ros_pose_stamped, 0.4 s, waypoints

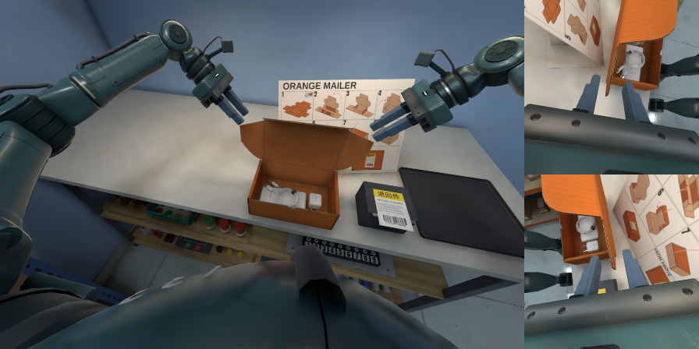R 554 -174 232, 0 64 -77, 100 0 0, 34. L 550 170 233, 0 -64 -77, -100 1 -1, 34. Base. Camera 107 17 508, 66 14 -74, 21 -98 0
right_pose: {position: {x: 0.5538, y: -0.1742, z: 0.2316}, orientation: {x: -0.664, y: -0.665, z: -0.243, w: 0.240}}
right_gripper: {position: 0.0335}
left_pose: {position: {x: 0.5504, y: 0.1696, z: 0.2327}, orientation: {x: 0.660, y: -0.669, z: 0.245, w: 0.239}}
left_gripper: {position: 0.0340}
base: {forward: 0.0000, left: 0.0000, turn_left: 0.000}

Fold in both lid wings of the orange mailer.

right_pose: {position: {x: 0.5529, y: -0.1704, z: 0.2026}, orientation: {x: -0.664, y: -0.665, z: -0.243, w: 0.240}}
right_gripper: {position: 0.0235}
left_pose: {position: {x: 0.5508, y: 0.1645, z: 0.2037}, orientation: {x: 0.661, y: -0.668, z: 0.245, w: 0.238}}
left_gripper: {position: 0.0240}
base: {forward: -0.0002, left: 0.0007, turn_left: 0.000}
